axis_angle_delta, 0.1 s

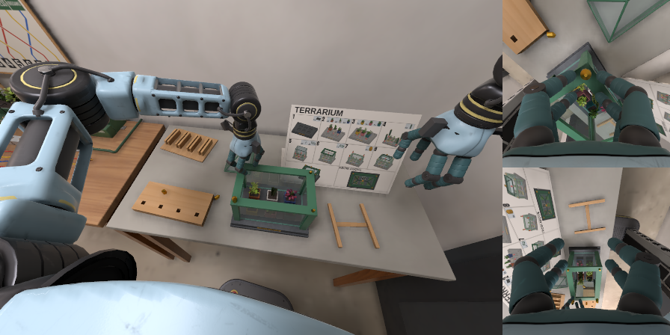R 441 -261 321, 0 0 -100, -99 -11 0, 60, tips 19 -38 131, 19 38 131, -19 38 131, -19 -38 131. L 463 125 180, 0 0 -100, 87 -49 0, 27, tips 18 22 131, 19 -22 131, -19 -22 131, -19 22 131. Base. Head 15 53. Camera 126 18 635, 58 15 -80, 26 -97 0

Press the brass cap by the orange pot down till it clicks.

right gripper: 6.0; thumb: 0.0 0.0 0.0; index: 0.0 0.0 0.0; middle: 0.0 0.0 0.0; ring: 0.0 0.0 0.0
left position: 0.1 0.1 0.0; gripper: 2.8; thumb: 0.0 0.0 0.0; index: 0.0 0.0 0.0; middle: 0.0 0.0 0.0; ring: 0.0 0.0 0.0
base: 0.0 0.0 0.0
